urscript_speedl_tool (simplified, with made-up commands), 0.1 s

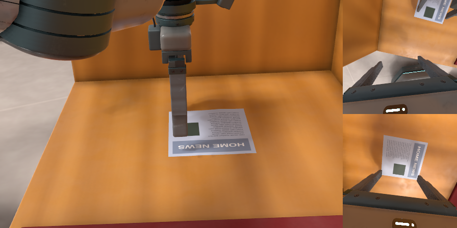R -6 394 726, 0 100 0, 1 0 -100, 128. L -230 273 834, 0 100 0, 36 0 -93, 128. Camera 439, -2 48 87, 100 5 0

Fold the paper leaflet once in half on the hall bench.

right: speedl(in_tool([0.000, 0.000, 0.000, 0.00, 0.00, 0.00]), a=5)
right: rq_move(0)
left: speedl(in_tool([0.000, -0.003, 0.001, 0.00, 0.00, 0.00]), a=5)
left: rq_move(0)
